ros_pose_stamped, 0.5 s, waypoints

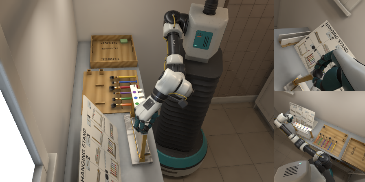R 675 -174 259, 0 1 -100, 77 -64 -1, 21, tips 15 29 124, 24 63 125, 7 65 126, -10 40 62, -21 39 56. Base. Camera 1276 -101 1016, -72 -15 -68, -25 97 6
pose: {position: {x: 0.6746, y: -0.1739, z: 0.2593}, orientation: {x: -0.904, y: -0.427, z: -0.001, w: 0.006}}
gripper: {position: 0.0205}
thumb: {thumb_x: 0.0150, thumb_y: 0.0287, thumb_z: 0.1236}
index: {index_x: 0.0242, index_y: 0.0631, index_z: 0.1254}
middle: {middle_x: 0.0066, middle_y: 0.0654, middle_z: 0.1256}
ring: {ring_x: -0.0097, ring_y: 0.0403, ring_z: 0.0622}
little: {little_x: -0.0208, little_y: 0.0393, little_z: 0.0562}
base: {forward: 0.0000, left: 0.0000, turn_left: 0.000}

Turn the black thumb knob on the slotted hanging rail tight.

pose: {position: {x: 0.6742, y: -0.1741, z: 0.2595}, orientation: {x: -0.989, y: -0.148, z: 0.003, w: 0.000}}
gripper: {position: 0.0053}
thumb: {thumb_x: 0.0159, thumb_y: 0.0404, thumb_z: 0.1203}
index: {index_x: 0.0230, index_y: 0.0554, index_z: 0.1236}
middle: {middle_x: 0.0062, middle_y: 0.0566, middle_z: 0.1226}
ring: {ring_x: -0.0096, ring_y: 0.0412, ring_z: 0.0565}
little: {little_x: -0.0210, little_y: 0.0407, little_z: 0.0521}
base: {forward: 0.0000, left: 0.0000, turn_left: 0.001}
